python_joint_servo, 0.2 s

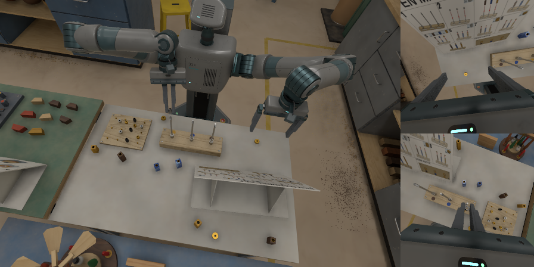R joints 130 33 -84 120 -70 91 78, 477 -92 1058, 38 8 -92, 21 -98 0, 14. L joints 139 46 -108 94 -55 106 -132, 523 308 1087, 0 0 -100, 0 -100 0, 128. Torso joints 483. Base. Camera 996 61 1756, -52 -2 -85, -15 99 7
right.servo_j([2.271, 0.581, -1.474, 2.100, -1.217, 1.582, 1.354])
right.gripper.move(0.014)
left.servo_j([2.430, 0.800, -1.878, 1.640, -0.964, 1.858, -2.305])
left.gripper.move(0.128)
torso.move(0.483)
base.move(0.000, 0.000, 0.000)

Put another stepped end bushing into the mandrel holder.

right.servo_j([2.254, 0.573, -1.484, 2.074, -1.239, 1.580, 1.332])
right.gripper.move(0.000)
